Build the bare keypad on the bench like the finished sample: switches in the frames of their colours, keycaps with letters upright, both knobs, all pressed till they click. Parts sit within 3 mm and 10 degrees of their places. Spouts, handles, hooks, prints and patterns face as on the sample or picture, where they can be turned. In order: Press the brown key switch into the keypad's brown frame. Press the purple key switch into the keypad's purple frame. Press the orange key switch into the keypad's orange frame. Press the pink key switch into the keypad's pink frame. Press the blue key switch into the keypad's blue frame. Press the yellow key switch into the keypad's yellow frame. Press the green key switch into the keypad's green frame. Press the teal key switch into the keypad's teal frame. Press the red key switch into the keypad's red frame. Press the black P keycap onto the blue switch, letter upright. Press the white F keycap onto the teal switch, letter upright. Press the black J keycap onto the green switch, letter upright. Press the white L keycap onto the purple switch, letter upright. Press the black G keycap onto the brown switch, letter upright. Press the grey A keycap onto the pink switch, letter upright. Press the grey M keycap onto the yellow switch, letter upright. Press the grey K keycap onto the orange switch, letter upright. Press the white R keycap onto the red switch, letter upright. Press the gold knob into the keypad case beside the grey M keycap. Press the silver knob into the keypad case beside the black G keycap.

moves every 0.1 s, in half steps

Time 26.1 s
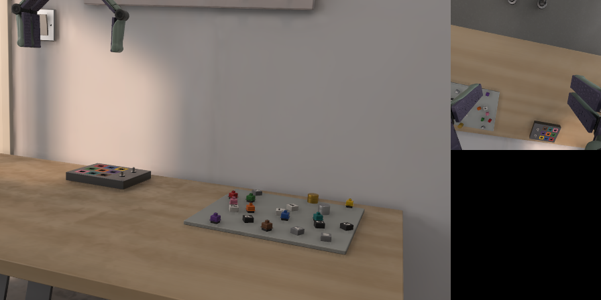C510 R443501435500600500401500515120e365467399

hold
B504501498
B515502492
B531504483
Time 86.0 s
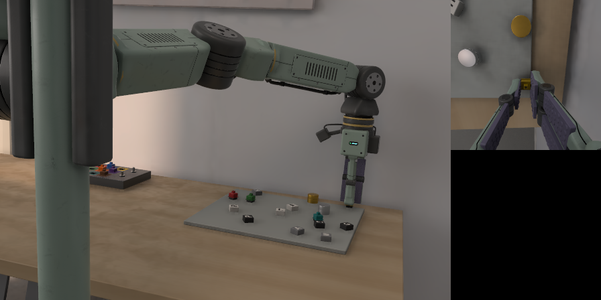C510 R570570514500600500537500593014e493500468

R498470500
R487454504
R473452509
R445466519
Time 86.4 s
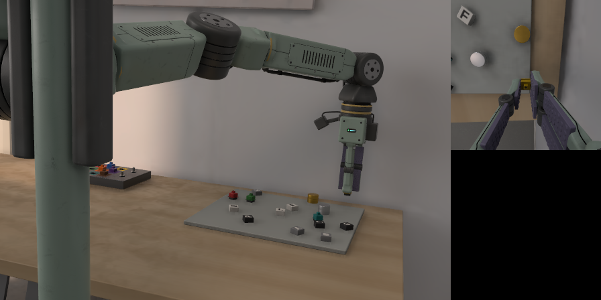C510 R568562515500600501537499593014e490495469

R420484526
R397496535
R384500540
R374500543
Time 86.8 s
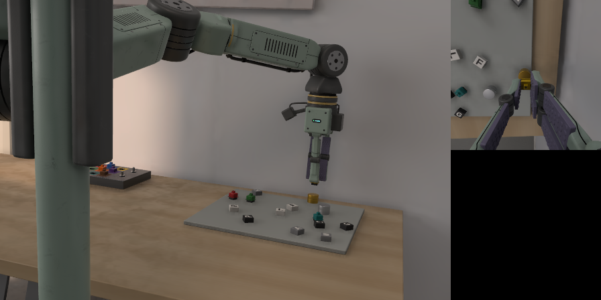C510 R548560521500600501537499593014e470489477

R374500543
R378500541498498502500
R378500543
R376500543
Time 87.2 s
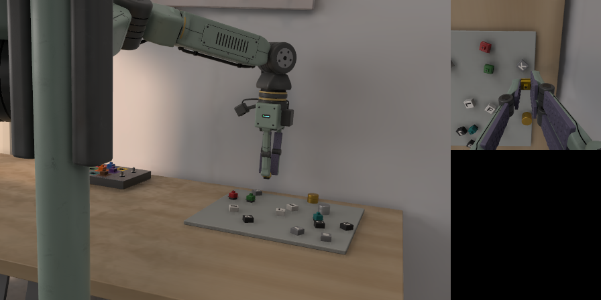C510 R523560530500600500536500593014e449485480

R378500541500500500500
R378500541
R376500541
R378500541
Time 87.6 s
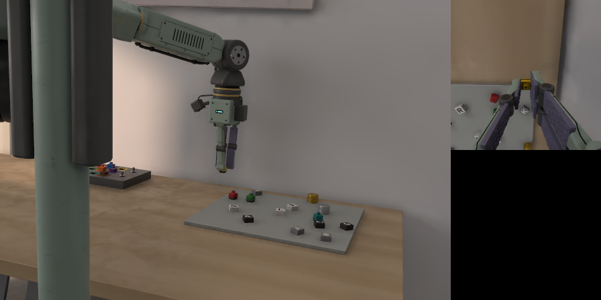C510 R501560538500600500536500593014e431484479

R376500543
R376500543
R378500541
R378500541
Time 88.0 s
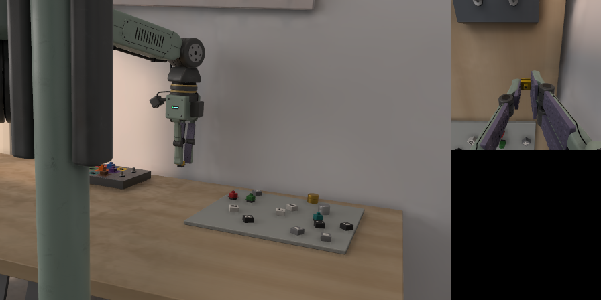C510 R472560547500600500536500593014e418485476

R378502541
R382502542
R384506540
R407516531
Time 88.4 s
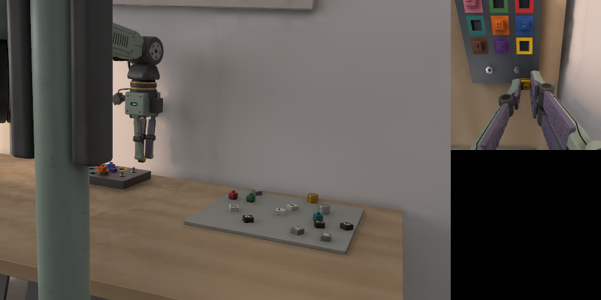C510 R450560555501600500536500593014e410488474

R431524524
R458524515
R481520508
hold
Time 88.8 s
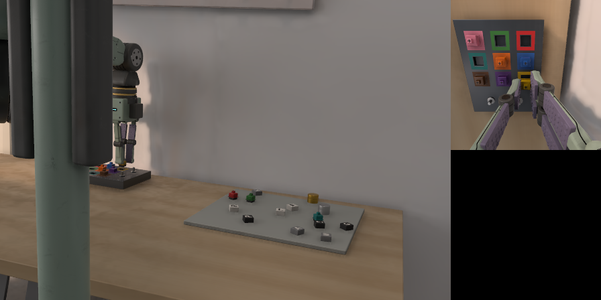C510 R437565559500600500536500593014e408492475

R500504500
hold
R500500500500498500500
hold
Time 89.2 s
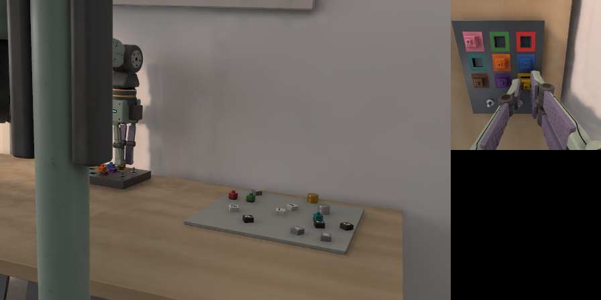C510 R437565559500600500536500593014e408492475

hold
R500502500
R500506500
R500508500
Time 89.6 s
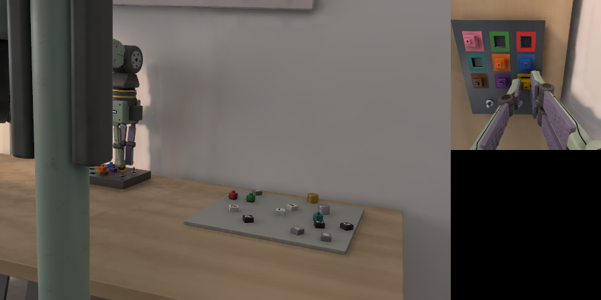C510 R437566559500600500535500594014e408492475

R500510500
R500510500
R500512500
hold
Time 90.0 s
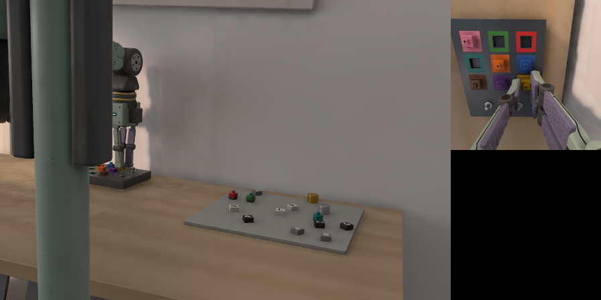C510 R437567559500600500535500594014e408493475

hold
R500514500
R500518500
R502524500
R502528500
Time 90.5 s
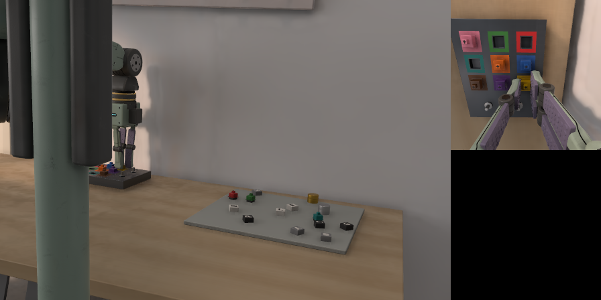C510 R437568559500600500535500594014e408493475

hold
hold
R502518500
R502510500
R502502500
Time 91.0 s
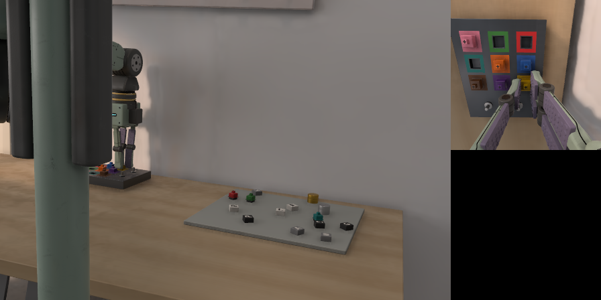C510 R437568559500600500535500594014e408493475

R502498500
R502496500
hold
hold
R502496500500500500511
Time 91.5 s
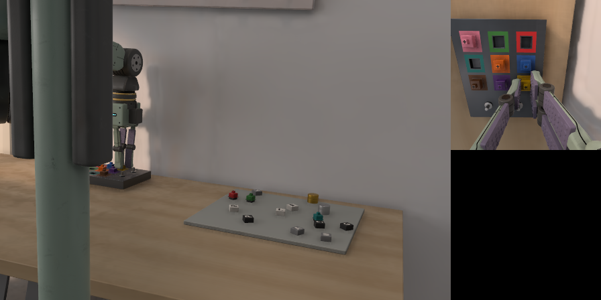C510 R437568559500600500535500594014e408493475

hold
hold
hold
hold
hold
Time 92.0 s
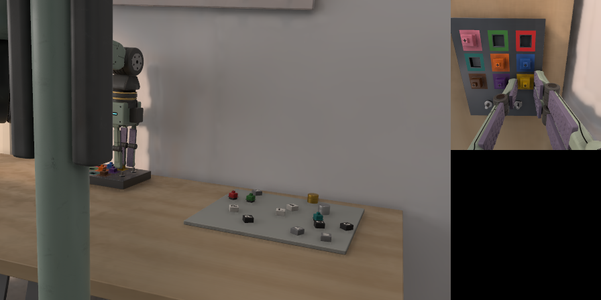C510 R437567559500600500535500594025e408493475

hold
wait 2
R500486500
R502472498
R511464493500502500500
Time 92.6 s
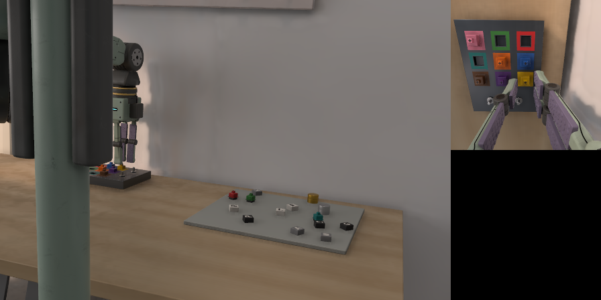C510 R438563559500600500535500594025e408491474

R526470485
R552482470500504500500
R578492455500508500500
R600498442500510500500
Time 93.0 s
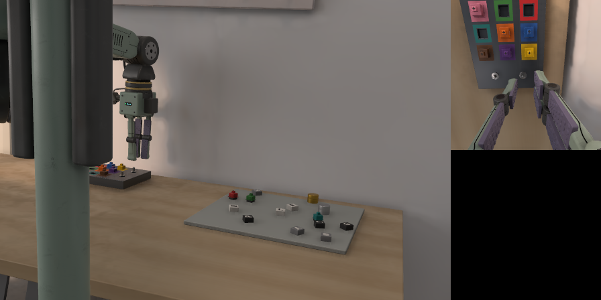C510 R447560554500600500538500592025e408486473

R613500435500510500500
R620500430498510498500
R617500432498510498500
R622500431498510500500
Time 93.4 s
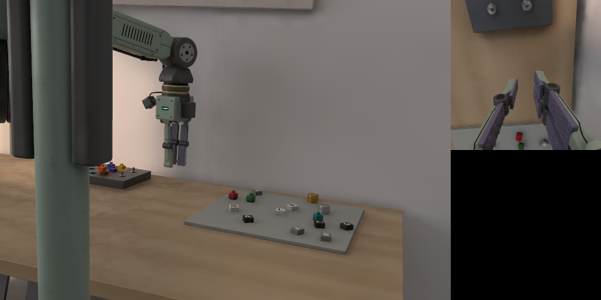C510 R474560538500600500546500589025e412482473

R617500434500510500500
R619500432500512500500
R615500434498510500500
R615502434498510500500
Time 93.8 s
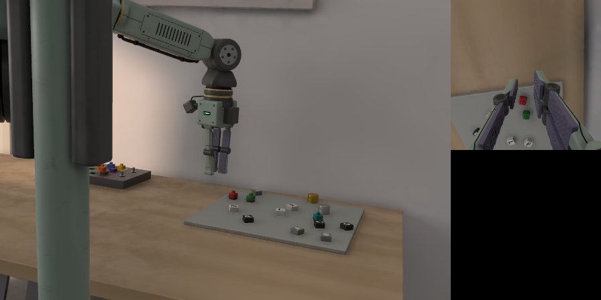C510 R498560524499600500552500585025e423479476

R608506439500510498500
R593514447500508498500
R567522460500506500500
R537526478
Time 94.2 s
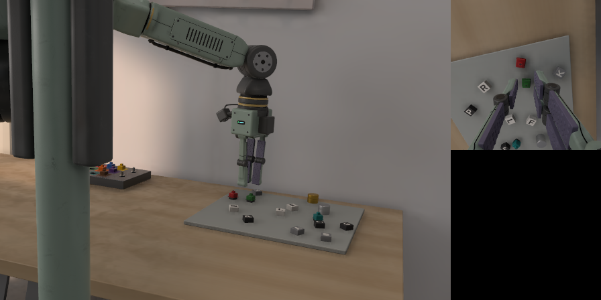C510 R515563514499600500557500582025e435480478

R520520488
R504510499
R500504500
hold
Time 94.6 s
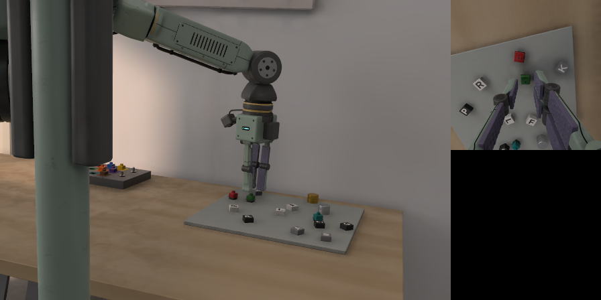C510 R517565514500600500557500582025e437481479

hold
R498506500
R498512500
R500516500500498500500
R500518500
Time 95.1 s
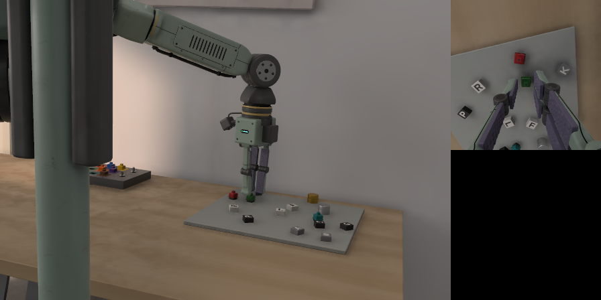C510 R516567514499600500556500583025e437482479

R500516500
R500510500
R502504500
R500502500
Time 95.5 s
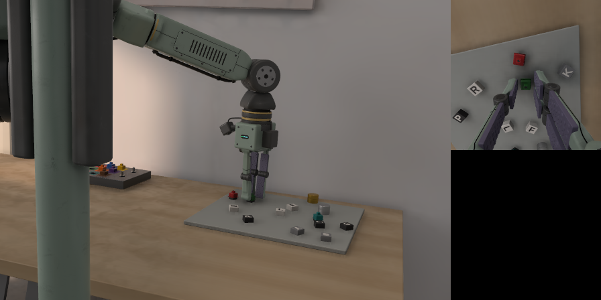C510 R516570514500600500556500583025e437483479

hold
hold
R500500500500500500475
hold
hold
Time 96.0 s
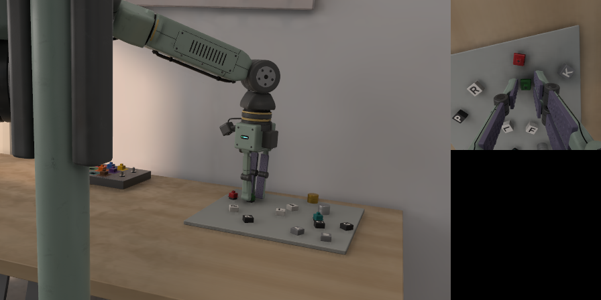C510 R516570514500600500556500583022e437483479

hold
hold
hold
hold
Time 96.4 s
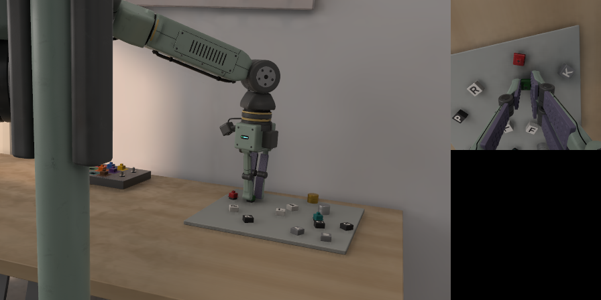C510 R516570514500600500556500583014e437483479

hold
hold
hold
R500486500
R498470500
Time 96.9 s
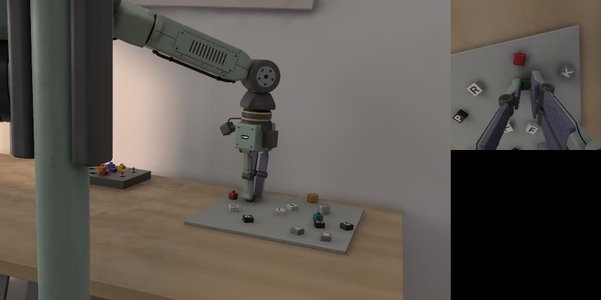C510 R516569514500600500556500583014e437483479

R487454504
R472452513498498500500
R444466525498496500500e448506496
R419484536500494500500e428518495
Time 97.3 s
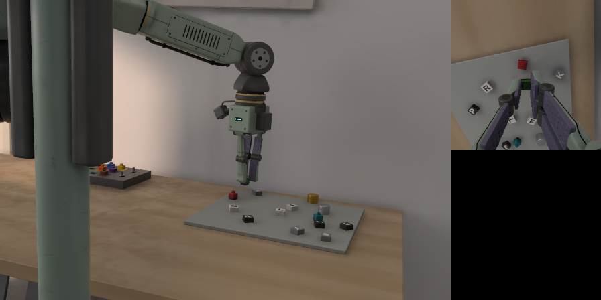C510 R511560516500600500555500583014e431480478

R391498547500492500500
R378500553500492500500
R374500555500492500500
R374500555500492500500
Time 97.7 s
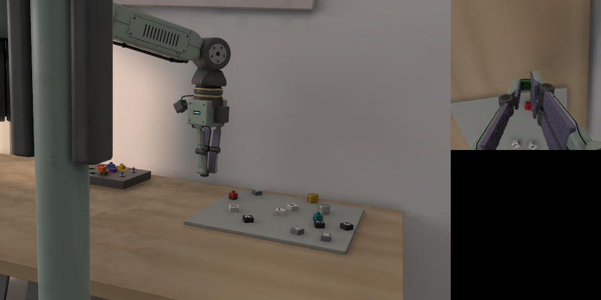C510 R487560526500600500550500586014e415482474

R376500553500490502500
R374500553500490502500
R374502555500492500500
R376502555500492500500
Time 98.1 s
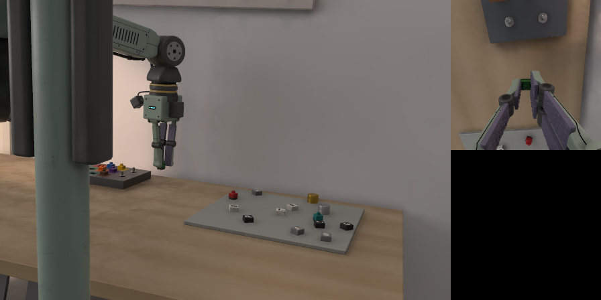C510 R461560537500600500545500589014e403483470

R374502555500490502500
R376500553502492502500
R378502553502492500500
R385504550502492500500
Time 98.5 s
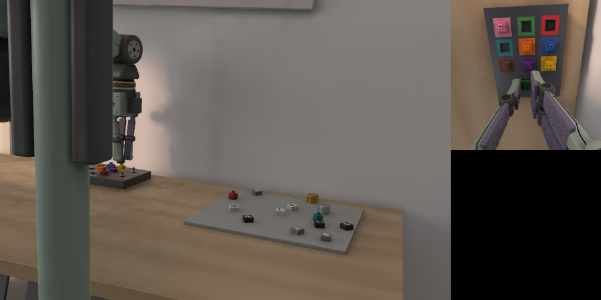C510 R436560549501600500539500592014e397487468

R402514542500492502500
R430524532
R461526519502498502500
R483520508
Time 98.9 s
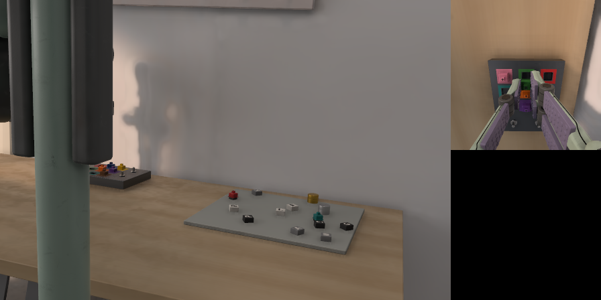C510 R420564556500600499536501593014e397492469

R496510501
R500504500
hold
hold
R500502500
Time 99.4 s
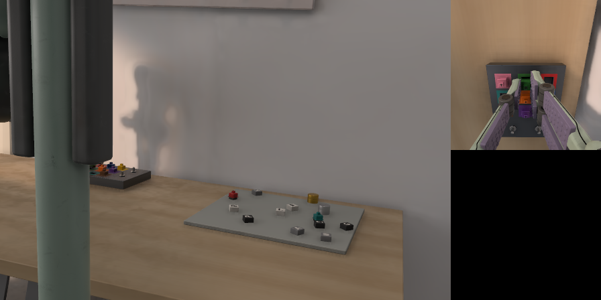C510 R419566556500600500536500593014e397493469

R500504502
R500508502
R502510500
R502510498
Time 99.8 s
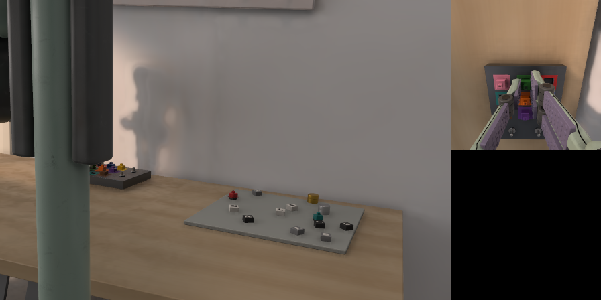C510 R419567556500600500536500593014e397493469

R500512500
hold
R500508500
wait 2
R500512500
R500518500
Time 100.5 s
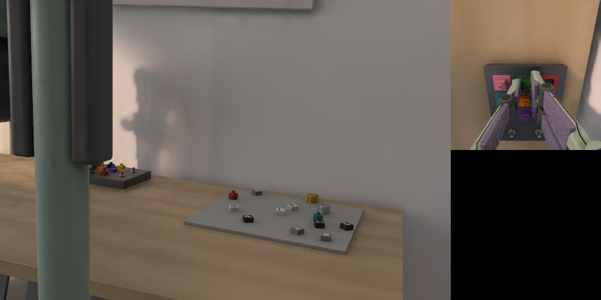C510 R419567556500600500536500593014e397494469

R500524500
R500528500
R502528500
hold
hold
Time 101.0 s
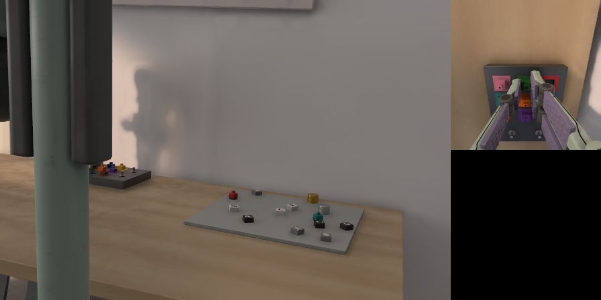C510 R419568556499600501535500593014e397494469

R502518500
R500510500
R502502500
R502496500
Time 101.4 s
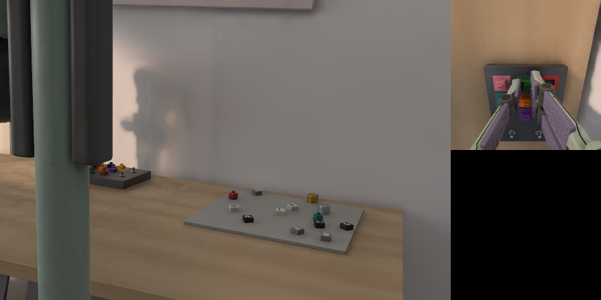C510 R419568556499600500536500593014e397494469

hold
hold
R502496500500500498511
hold
hold
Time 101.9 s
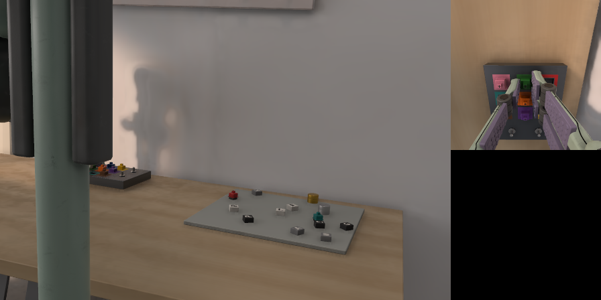C510 R420567556500600500536500593021e397494469

R498500500
hold
hold
hold
hold
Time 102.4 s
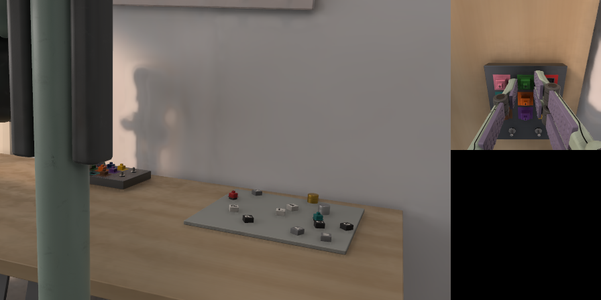C510 R419567556500600500536500593025e397494469

R500488500
R502474500
R511464493500502500500
R526466485500506500500
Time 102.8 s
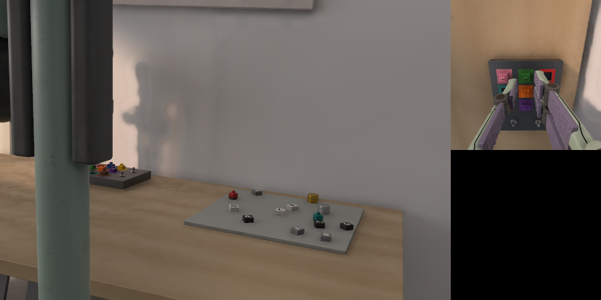C510 R421562555500600500537500593025e397491469

R552480472500512500500
R578492459500516500500
R599500446500522500500
R615500438498526500500
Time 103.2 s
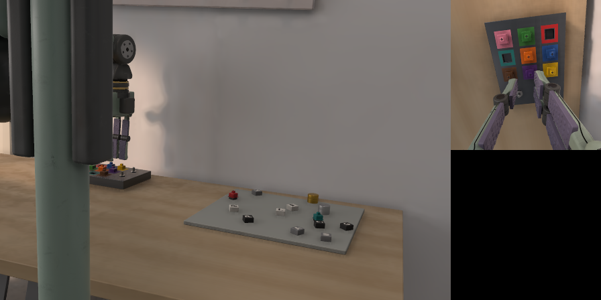C510 R438560546500600501548500588025e396486467

R619500436498526500500
R619502434498526500500
R621502432500526500500
R619500436500524500500
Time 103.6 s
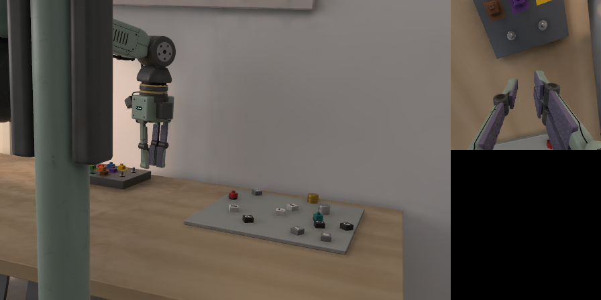C510 R462560532499600501564500577025e400482468

R621498436498526498500
R619500434498526498500e546500522
R617500434500526500500e552500523
R621500432500526500500
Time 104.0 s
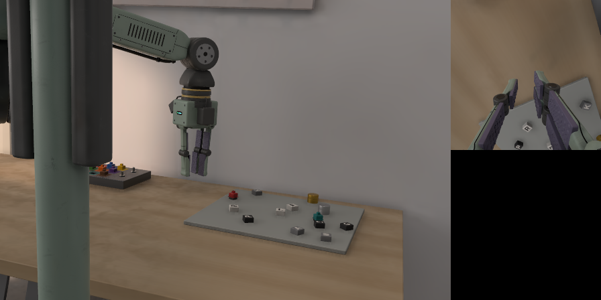C510 R484560520500600500575500566025e410481472

R617498438500526500500
R621500434498526498500
R619500436498526500500
R617500436500526500500
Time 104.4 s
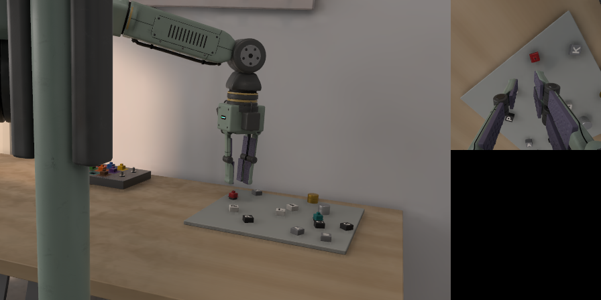C510 R511560506499600500587501549025e425481477

R619500434500526500500
R617502436500524498500
R617502436500524498500
R608506441500524498500
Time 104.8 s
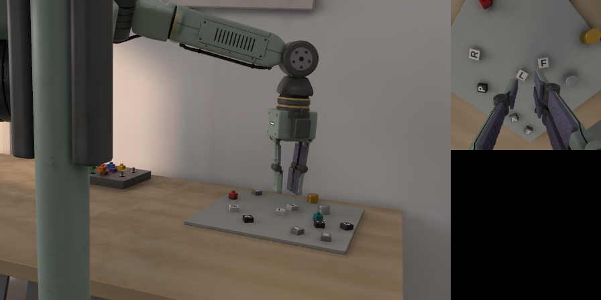C510 R532560494499600500594500535025e445482479

R591514449500520498500
R567524462500514500500
R539524479500508500500
R519518492
